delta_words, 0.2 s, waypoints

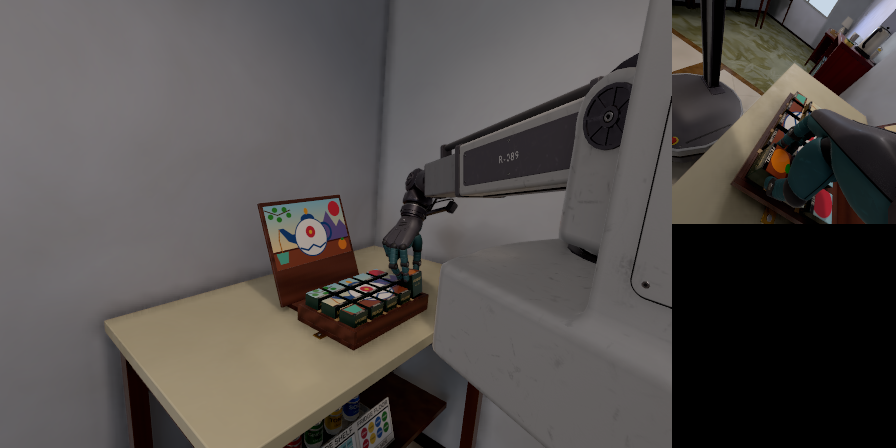R 186 306 845, 14 99 -2, -69 8 -72, 37, tips 16 16 122, 24 68 124, 5 68 123, -8 29 64, -17 31 56. Base. Camera 390, 1 22 98, 100 -4 0

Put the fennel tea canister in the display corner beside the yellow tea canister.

R left 2 down 2 close 15t501514498i499493499m501495499r500500499l500500501 B500500500
